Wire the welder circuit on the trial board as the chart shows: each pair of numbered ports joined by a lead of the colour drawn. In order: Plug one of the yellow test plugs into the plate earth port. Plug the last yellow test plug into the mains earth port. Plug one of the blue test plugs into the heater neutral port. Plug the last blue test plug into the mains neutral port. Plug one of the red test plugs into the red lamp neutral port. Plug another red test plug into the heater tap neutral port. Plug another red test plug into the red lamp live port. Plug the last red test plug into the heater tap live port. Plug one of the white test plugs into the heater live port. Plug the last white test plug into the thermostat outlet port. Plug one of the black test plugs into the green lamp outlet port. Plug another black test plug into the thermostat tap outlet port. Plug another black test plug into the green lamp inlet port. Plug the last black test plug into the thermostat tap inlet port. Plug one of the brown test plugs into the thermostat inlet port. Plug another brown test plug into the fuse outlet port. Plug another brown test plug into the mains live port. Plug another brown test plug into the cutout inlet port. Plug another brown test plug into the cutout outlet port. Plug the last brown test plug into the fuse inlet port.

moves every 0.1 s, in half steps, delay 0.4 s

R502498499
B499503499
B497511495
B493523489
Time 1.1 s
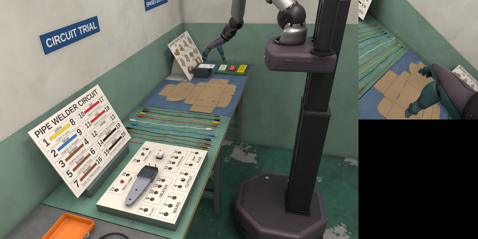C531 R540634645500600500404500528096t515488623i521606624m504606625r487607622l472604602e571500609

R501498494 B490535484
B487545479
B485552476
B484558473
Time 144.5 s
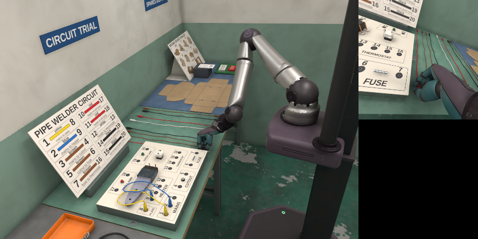C531 R514699523484596479422500562000t514540624i521555626m506544575r490540567l479539559e575587574

R495454503500488500500t503498501e532446485
R490454506500474500500t503501499
R487466509498462500500t503503499
R485476511498456501500t501502499
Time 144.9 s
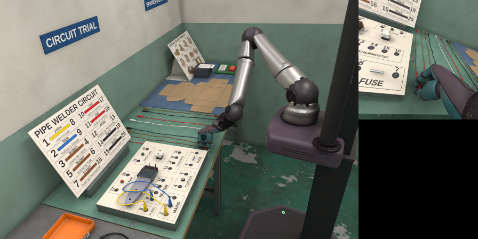C531 R514697524484596479422500562000t511537626i521555626m506544575r490540567l479539559e576585573

R487484511496454501500
R487488511496452501500
R487488511496452499500
R487488509498452500500
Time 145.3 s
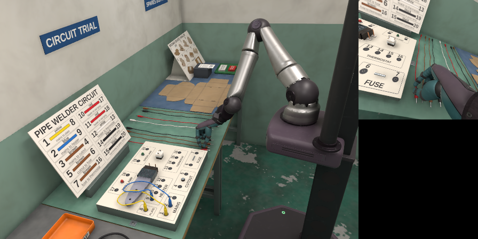C531 R512691525488596476412501547000t515539625i521555626m506544575r490540567l479539559e583576570

R485488511498452500500
R485488509498452501500
R485490511496452501500
R485490509496452501500
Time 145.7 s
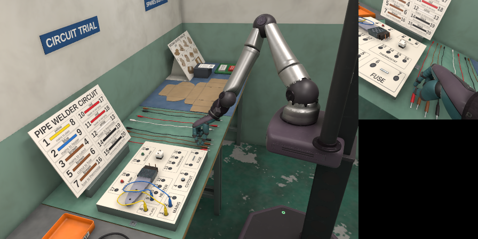C531 R510689526495596472402502521000t515539625i521555626m506544575r490540567l479539559e587572569

R487490509496452499500
R488490507498452500500
R492492506498452500500
R495496503498452500500e477516502
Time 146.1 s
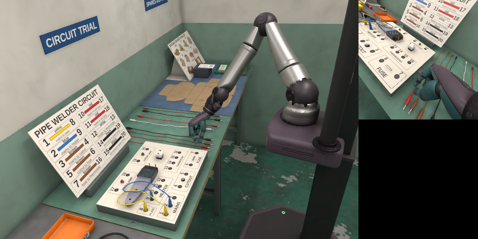C531 R508687528503595470400501494000t515539625i521555626m506544575r490540567l479539559e587572569

R498500501496452499500
R498502500496452499500
R500502500496454501500
R500502498496454501500
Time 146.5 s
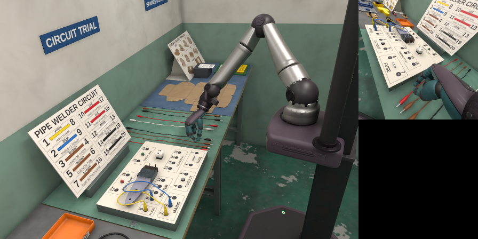C531 R506686529512595471406502466000t515539625i521555626m506544575r490540567l479539559e584573569

R500500498498452501500
R499502498498454500500
R498500500498460500500
R500502498498468500500
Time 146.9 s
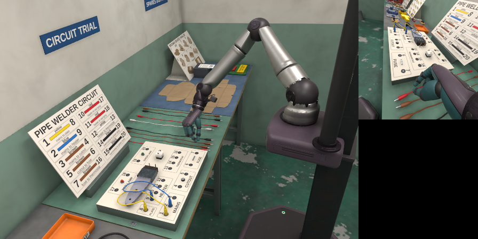C531 R506687529520594473418500442000t515539625i521555626m506544575r490540567l479539559e580578570

hold
R502500499500490500500
hold
hold
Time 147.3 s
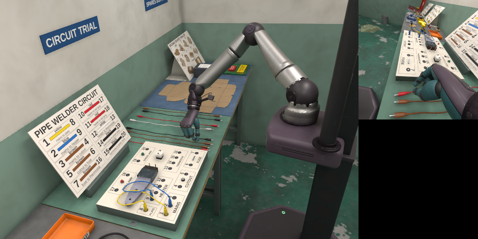C531 R506687529526594477435500424000t515539625i521555626m506544575r490540567l479539559e575582571

hold
R500516498500496500500
R499536496500490500500
R499550496500486500500
R499552496500486500500
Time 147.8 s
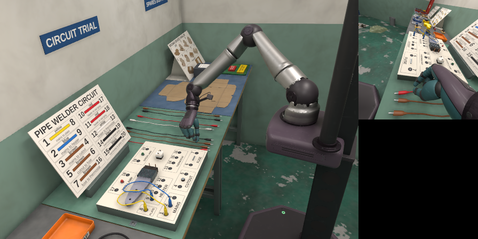C531 R506687529527594479438500422000t515539625i521555626m506544575r490540567l479539559e574583571

R499544496500490500500
R501534496
hold
R504508499
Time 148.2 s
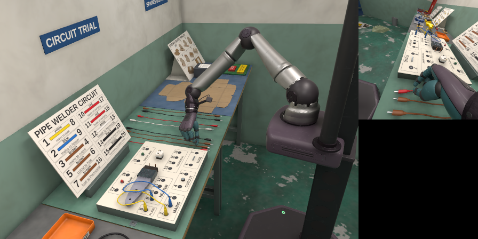C531 R506693529528594480442500418000t515539625i521555626m506544575r490540567l479539559e570588571

R517502498
R530500495
R541500494
R546498491
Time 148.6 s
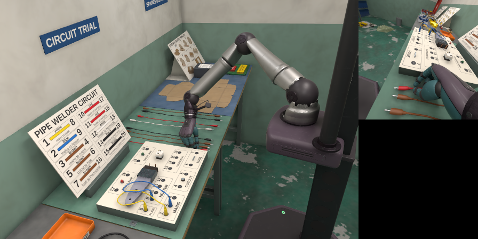C531 R506698528529594481445500416000t515539625i521555626m506544575r490540567l479539559e568592572

R548498491
R548498491
R548500489
R548500489
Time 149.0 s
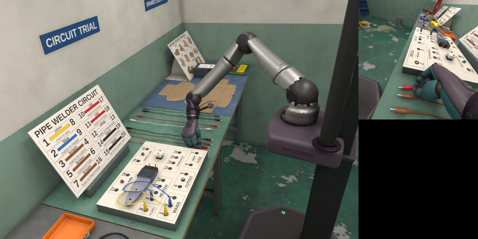C531 R510699528529594481445500417000t515539625i521555626m506544575r490540567l479539559e571590573

R548500489
R546498491i501501500
R532498494t501500499i501501499
hold
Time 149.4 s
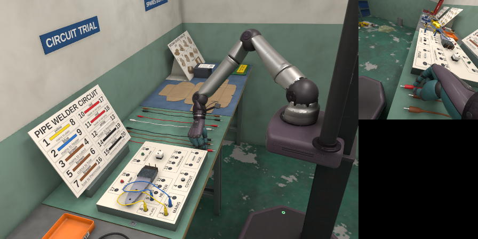C531 R518699526528594481445500416000t515539625i521555626m506544575r490540567l479539559e576588574

hold
Rt500500501i500500501
R500488502
R497474503
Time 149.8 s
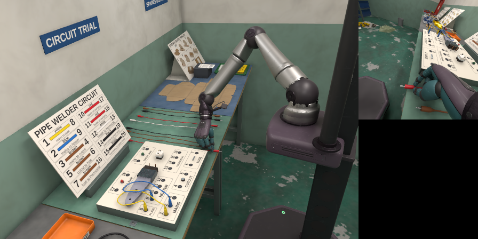C531 R524698525528594481445500417000t515539624i521556625m506544575r490540567l479539559e579586575

R497456505
R501444504
R501454502
hold
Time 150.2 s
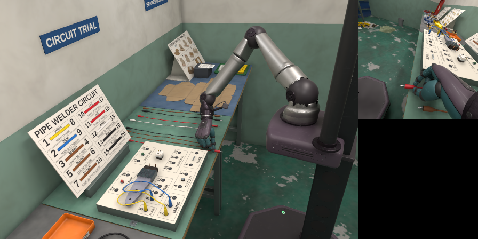C531 R524698525529594481445500416000t515539625i522556626m506544575r490540567l479539559e580585574

hold
hold
hold
R502500499500494502500t500467500i496526499
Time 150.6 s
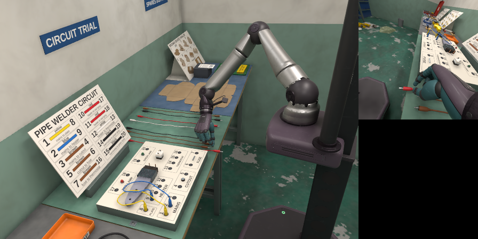C531 R524690526528594481445500416000t515539625i522556626m506544575r490540567l479539559e582580572

R503502497501488502500t500466497i494529493
R501504494503478505500t500474494i494519485
R502506492502472507500t500495489i498502483
R502508492504468509500t500507484i500493489e475506494
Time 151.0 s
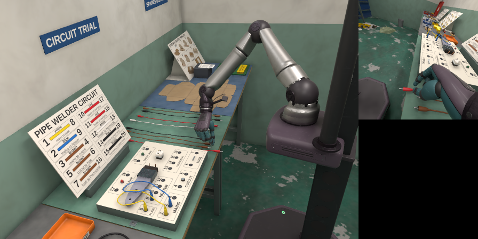C531 R524690526528594481445500416005t515532626i521562626m506544575r490540567l479539559e582580572

R502508492504468509500t501511487i501490496
R502506492504468509500t501511492i501489499
R502506492504468509500t501509497i501495500
R502506492502472507500t501510499i501495500
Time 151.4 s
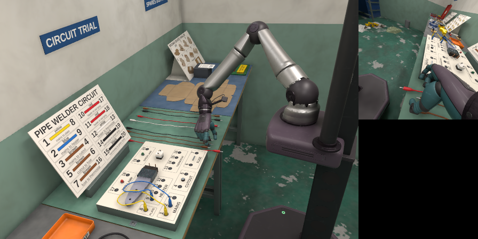C531 R524691525528595486458499409033t516512614i516577608m506544575r490540567l479539559e580581572

R501506494503478505500t500502499i501496498m500500499r500500499
R503502497501486502500t500498500i500497500m499500500
R502500499t501500500
Rt500503500
